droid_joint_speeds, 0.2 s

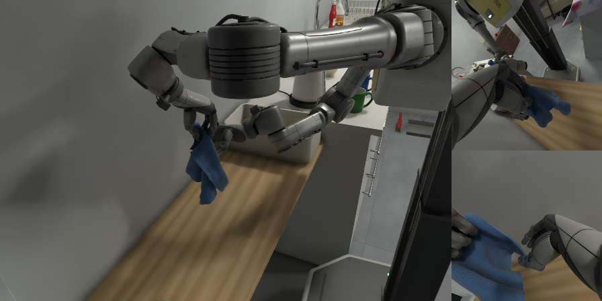R joints 24 -1 -61 87 -34 -44 134, 563 248 249, 28 88 -39, 95 -30 0, 28, tips 15 29 134, 25 73 136, 7 73 135, -11 74 131. L joints 75 77 -78 106 131 -77 -100, 530 315 353, 10 -5 -99, 71 71 4, 0, tips 18 -48 131, 27 -64 135, 6 -64 135, -11 -58 132. Torso joints 928. Camera 139 1014 818, 35 -77 -54, -92 -38 -6

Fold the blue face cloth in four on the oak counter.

[0.12, -0.02, -0.08, -0.12, -0.02, -0.02, 0.17, 0.73, 0.000, 0.000, 0.000, 0.000, 0.000, 0.000, 0.000, 0.000, 0.000, 0.000, 0.000, 0.000, 0.00, 0.00, 0.00, 0.01, 0.00, 0.00, 0.01, 1.00, 0.000, 0.000, 0.000, 0.000, 0.000, 0.000, 0.000, 0.000, 0.000, 0.000, 0.000, 0.000, 0.001]
